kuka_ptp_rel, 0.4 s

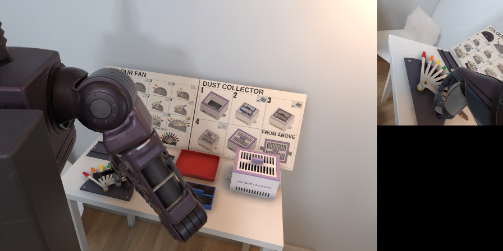R joints -11 29 -31 118 6 -57 24, 341 -97 32, 0 3 -100, 95 32 1, 0, tips 15 29 90, 16 46 92, 5 37 53, -8 35 49, -17 32 45. Torso joints 787. Base. Camera -359 -264 722, 83 -8 -55, -7 -100 5

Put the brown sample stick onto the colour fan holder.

GRIP(8.1)
SET_thumb({thumb_x 0.1, thumb_y -5.1, thumb_z 0.9})
SET_index({index_x -1.1, index_y 7.1, index_z 0.3})
SET_middle({middle_x 0.0, middle_y -0.5, middle_z 4.6})
SET_ring({ring_x 0.1, ring_y -1.1, ring_z 3.5})
SET_little({little_x -0.5, little_y 0.0, little_z 2.1})
